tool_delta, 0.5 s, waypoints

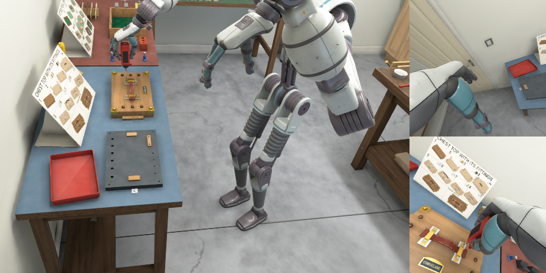R -308 899 1655, 1 100 0, -98 1 -19, 35, tips 20 29 153, 29 84 155, 5 85 154. L 113 491 859, 0 100 0, 86 0 51, 119, tips 21 14 152, 30 -130 154, 6 -130 154. Base. Camera 1906, 6 64 77, 99 -10 0

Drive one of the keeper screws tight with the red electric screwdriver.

R498500507501500500485t509538487i500475492m501487496 L501499500 B500500500
